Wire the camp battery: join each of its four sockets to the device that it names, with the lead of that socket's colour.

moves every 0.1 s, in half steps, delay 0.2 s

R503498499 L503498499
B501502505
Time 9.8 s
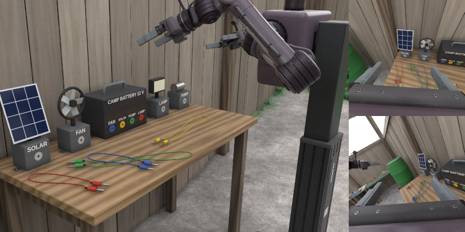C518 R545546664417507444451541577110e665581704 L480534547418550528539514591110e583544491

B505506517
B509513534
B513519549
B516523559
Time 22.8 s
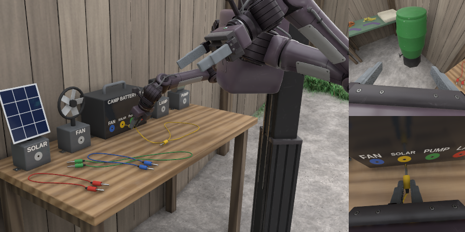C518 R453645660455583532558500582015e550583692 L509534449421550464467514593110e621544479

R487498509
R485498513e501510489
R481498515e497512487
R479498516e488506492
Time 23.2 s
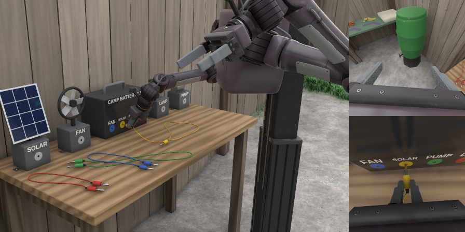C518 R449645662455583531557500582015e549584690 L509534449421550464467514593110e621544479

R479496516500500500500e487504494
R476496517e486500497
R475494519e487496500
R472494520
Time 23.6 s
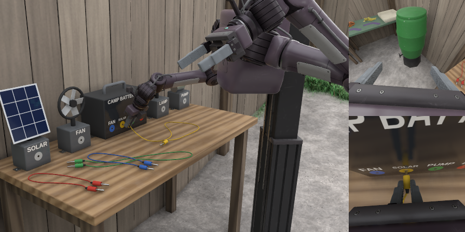C518 R447645664456584531556499583015e547586688 L509534449421550465467513593110e621544479

R469494522
R466494523
R466492523
hold
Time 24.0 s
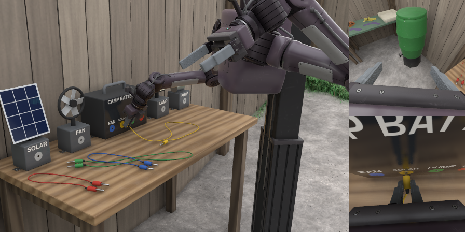C518 R445645665457585530556499583015e546587687 L510534449421550465467513593110e621544479

R479492516
hold
hold
R489494508
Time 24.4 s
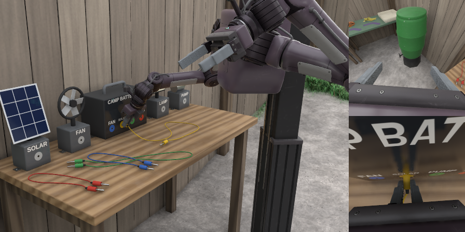C518 R444645666457585530556499583015e545587687 L510534449421550465467513593110e621544479

R500496500
R503496499
hold
hold
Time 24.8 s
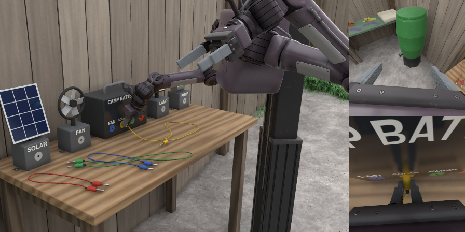C518 R444645666456584531557500582015e546586689 L508534449421550464467514593110e621544479

hold
R502496501499500502515
hold
R503496499502500501500
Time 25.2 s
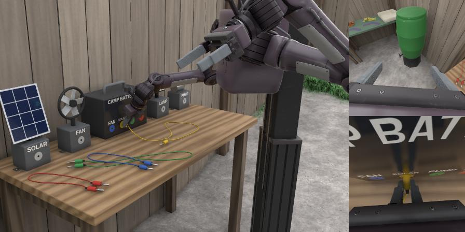C518 R444645666455584531557500582015e546586689 L508534449421550464467514593110e621544479

hold
hold
hold
R503498499
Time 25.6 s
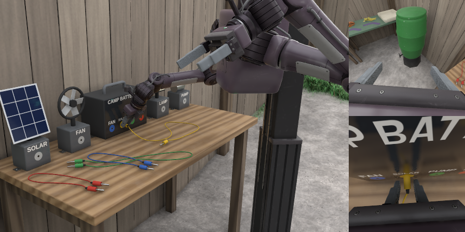C518 R444645666455584531557500582030e546585689 L509534449421550464467514593110e621544479

R510484489
R518472478500496500500
R521470468500486500500
R518476464500474500500
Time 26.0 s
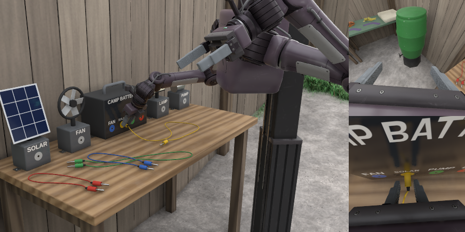C518 R446642663455584531556500583030e548587688 L508534449421550464467514593110e621544479

R515482461500466500500
R512484457499464502500
R512488457500462500500
R511490456500462500500
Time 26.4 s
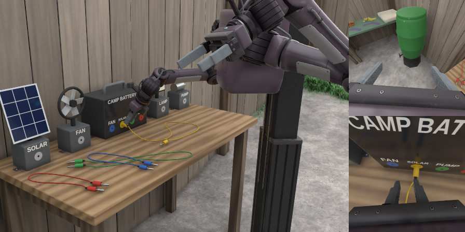C518 R449638655449584521538500593030e549585690 L509534449421550464467514593110e621544479

R511490456500464500500
R512492454500462500500e499486511
R512494454499462502500e499486511
R511494456497462501500e496488509
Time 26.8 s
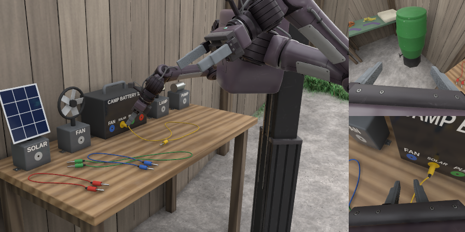C518 R451635644445583504506499600030e549580695 L509534449421550464467514593110e621544479

R511494456498462499500
R511494456500464500500
R511496456500464500500
R511498456500462500500
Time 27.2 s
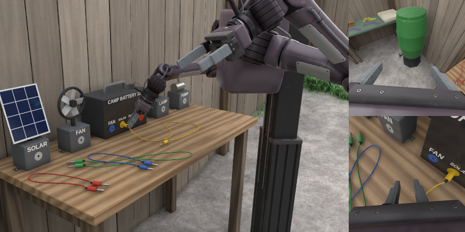C518 R453634634446583488478500597030e548578696 L509534449421550464467514593110e621544479

R510498458499462502500
R512500459499462502500
R512500459498462499500
R512498459498462499500
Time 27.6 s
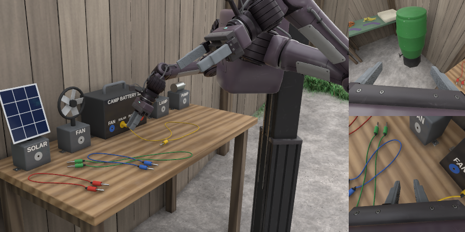C518 R455634624451583473450499587030e544577696 L509534449421550464467514593110e621544479

R512500459500462500500
R512502459500464500500
R512500459500464500500
R513500460500462500500
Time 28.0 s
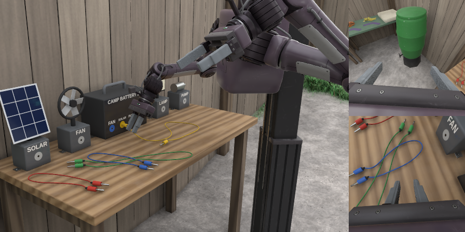C518 R457635614461583460428500569030e539578694 L509534449421550464467514593110e621544479

R512502462498462499500e473514478
R512502462498462499500
R512502462500462500500
R512502463499464502500
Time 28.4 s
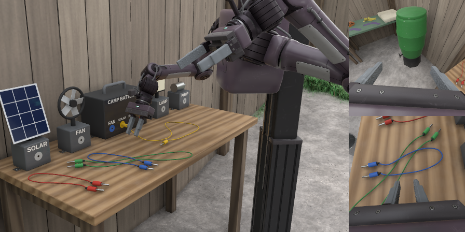C518 R459635605475583450411500545030e532581690 L509534449421550464467514593110e621544479

R512504463498464499500
R513504464500462500500
R512504466500462500500
R512504466498462499500e452488476
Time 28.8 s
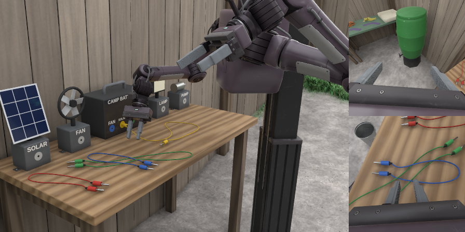C518 R462636597490583445402500518030e524582684 L509534449421550464467514593110e621544479

R512504466498462499500e444474483
R512506470500464500500e442470482
R512506470500464500500e443470476
R512506470500462500500e444468470
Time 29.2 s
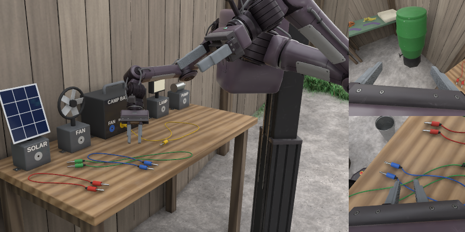C518 R464638589507582444401500489030e512578679 L509534449421550464467514593110e621544479

R512506472500462500500e444466463
R512508472500464500500e446466460
R512510475498464499500e448464456
R511510479498462499500e451462451
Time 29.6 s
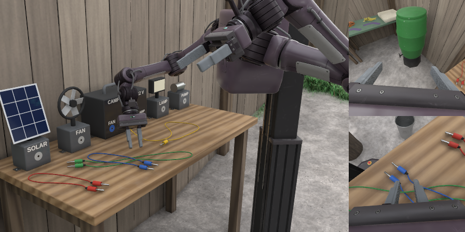C518 R466640582523582448408500461030e500571672 L509534449421550464467514593110e622544479

R510510480499462502500e454460448
R512512481499464502500e454456444
R512514486500466500500e453438441
R510512494500470500500e458432446
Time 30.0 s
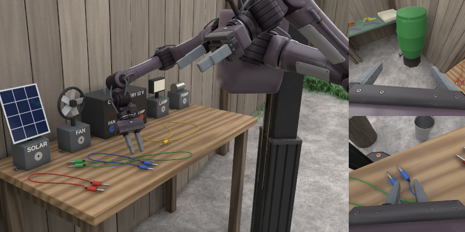C518 R468642577537582456423500436030e489562661 L509534449421550464467514593110e622544479

R505506503500484500500e476456468
hold
R504500504500500500500
hold
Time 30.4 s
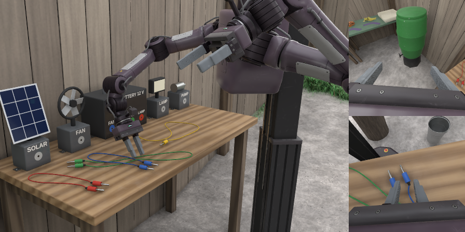C518 R469644576543582461433500426030e483552654 L509534449421550465467513593110e622544479

hold
hold
hold
R504500502
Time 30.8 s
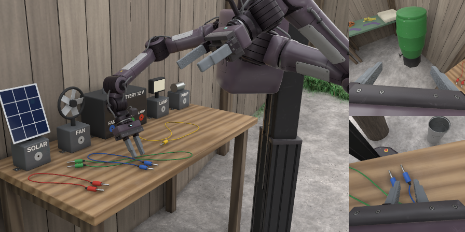C518 R469644576543582461433500426030e484552654 L509534449421550465467513593110e622544479

hold
R502498501
hold
hold
R513512491
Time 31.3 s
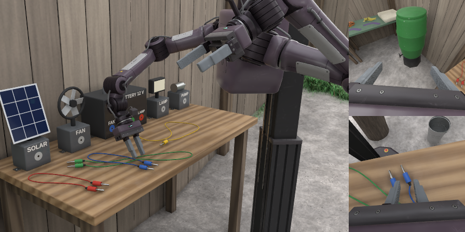C518 R469644576543582461433500426030e484552654 L509534449421550464467514593110e622544479

R524526483498498499500e498504481
R521534484e496502476
R512534488498500499500e496504476
R509530496e498506481
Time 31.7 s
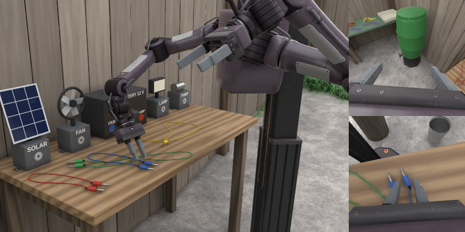C518 R472648573544581461433500425030e483553651 L509534449421550465467514593110e622544479

R504522500e500504487
R504512502
hold
hold
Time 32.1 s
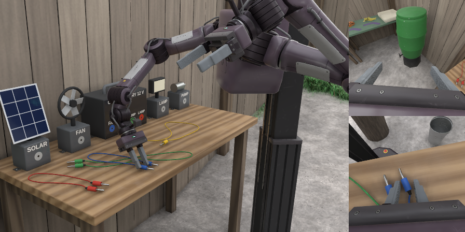C518 R474655572544581461433500426030e483554648 L509534449421550465467514593110e622544479

R501498503500500500470
hold
hold
R502498501
hold
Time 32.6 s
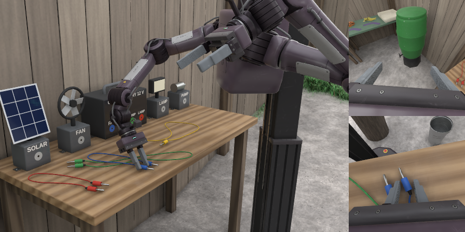C518 R474655572544581461433500426021e483554648 L509534449421550465467513593110e622544479

hold
R501496503
R498476504e494480504
R493458505500502500500e492464512
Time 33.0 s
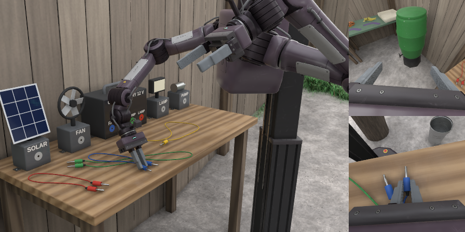C518 R474654572544581461433500426015e483554648 L509534449421550465467513593110e622544479

R490460506500512500500e496472525
R487470507500524500500
R486476506500532500500
R483480507499536502500
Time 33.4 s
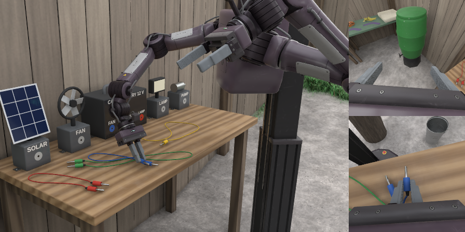C518 R471647573540581457426500432015e483548654 L509534449421550465467513593110e622544479

R480482508499538502500
R480484508500538500500
R480488508500538500500
R480488508500538500500
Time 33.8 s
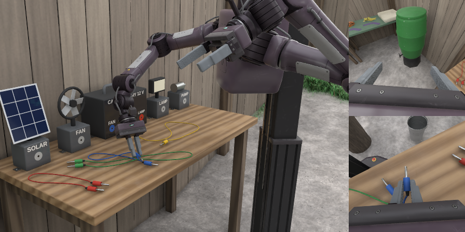C518 R467643574526581448410500456015e487550666 L509534449421550465467514593110e622544479

R480490508500538500500
R479492510500538500500
R479492512500538500500
R479492512499538502500e521516526
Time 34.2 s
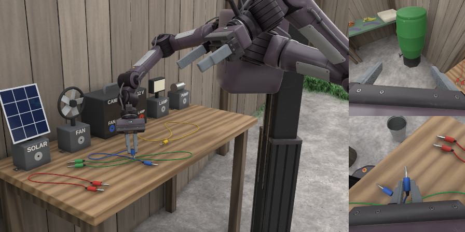C518 R463641576512582443402500480015e490551672 L509534449421550465467513593110e622544479

R479494512499536502500e520516523
R479494512500536500500e516514517
R479494512500538500500e512508512
R479494512502538501500e510506512
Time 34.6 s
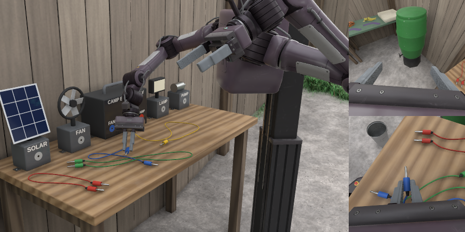C518 R457640578493582443401500513015e496554679 L509534449421550465467513593110e622544479

R479496514502538501500
R478496513500536500500
R478496513500536500500
R479498514500538500500
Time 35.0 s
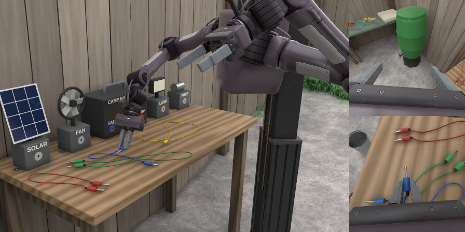C518 R452639581477582448409500541015e498556682 L509534449421550465467514593110e621544479

R479498514500538500500
R479498516500538500500
R479498516500538500500
R479498516502538501500
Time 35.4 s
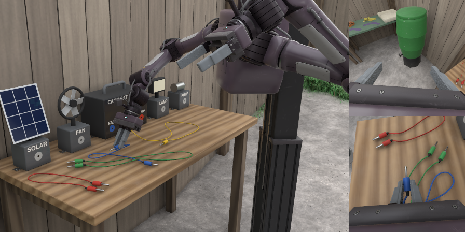C518 R447639584463582457424500565015e499558682 L509534449421550465467514593110e621544479

R479498516502536501500
R480500517500536500500
R479500519500538500500
R478500518500538500500
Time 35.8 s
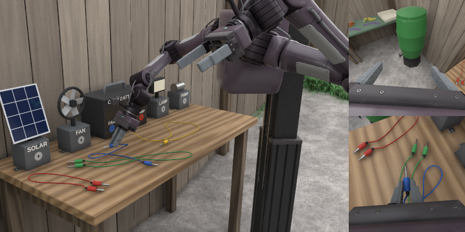C518 R442639587452583470446500584015e498560679 L509534449421550465467513593110e621544479

R480502517500538500500
R479502519500538500500
R479500519500536500500
R479502519500536500500
